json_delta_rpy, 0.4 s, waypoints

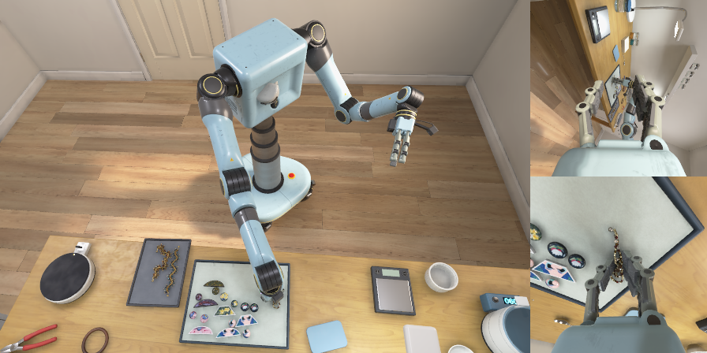R 638 -481 764, -1 0 -100, 6 100 0, 13. L 628 75 1011, 48 -78 -40, 21 -34 92, 50. Camera 849 -600 1840, -46 32 -83, 63 77 -6

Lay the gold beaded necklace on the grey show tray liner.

{"right": {"position": {"x": -0.7, "y": -0.9, "z": -3.1}, "rotation": {"roll": -0.2, "pitch": 0.2, "yaw": 0.0}, "grip": 0.06}, "left": {"position": {"x": 0.4, "y": -0.5, "z": -0.4}}}
